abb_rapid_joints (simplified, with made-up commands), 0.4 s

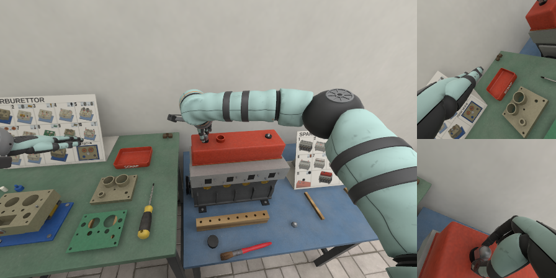R joints 102 34 -88 82 97 -102 132, 590 -59 1044, 1 0 -100, 88 -48 1, 12, tips 12 23 104, 13 57 105, 6 36 54. L joints 43 99 -24 124 106 -75 55, 437 326 1106, -1 0 -100, -98 21 1, 25, tips 46 -87 63, 22 -120 81, 4 -129 86. Torso joints 275. Base. Head -7 34. Camera 130 -9 1414, 77 -11 -63, -13 -99 1
T_ROB_R: MoveAbsJ [102.3,34.3,-87.6,81.6,97.4,-102.0,132.2], v10, fine, tool0;
T_ROB_R: g_MoveTo 11.7;
T_ROB_R: Set_thumb [11.5,22.6,104.1];
T_ROB_R: Set_index [12.5,57.5,104.8];
T_ROB_R: Set_middle [5.8,36.5,54.1];
T_ROB_L: MoveAbsJ [42.9,98.7,-23.6,124.1,106.4,-74.6,55.3], v10, fine, tool0;
T_ROB_L: g_MoveTo 24.8;
T_ROB_L: Set_thumb [46.4,-87.1,62.7];
T_ROB_L: Set_index [22.5,-120.1,81.3];
T_ROB_L: Set_middle [3.7,-128.8,86.0];
Set_torso [274.8];
Set_base [0.0,0.0,0.0];
Set_head [-7.3,33.9];

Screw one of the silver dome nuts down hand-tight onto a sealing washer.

T_ROB_R: MoveAbsJ [92.3,44.3,-76.4,89.5,85.4,-77.9,82.4], v150, fine, tool0;
T_ROB_R: g_MoveTo 14.9;
T_ROB_R: Set_thumb [12.1,20.0,104.1];
T_ROB_R: Set_index [12.5,58.0,104.8];
T_ROB_R: Set_middle [5.3,36.3,60.5];
T_ROB_L: g_MoveTo 24.4;
T_ROB_L: Set_thumb [46.5,-87.0,62.8];
Set_base [0.0,0.1,0.0];
